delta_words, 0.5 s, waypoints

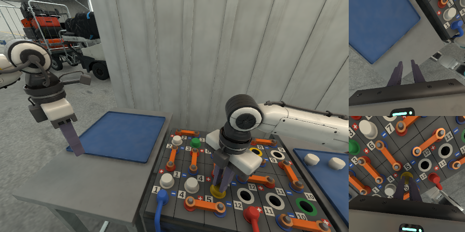R 140 409 249, 0 100 0, 57 0 -82, 14. L -295 312 307, 0 100 0, 73 0 -68, 30. Base. Camera 463, 0 54 84, 100 0 0

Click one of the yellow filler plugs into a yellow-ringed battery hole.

R up 5 tipaway 0 L away 2 tipaway 0 B500500500
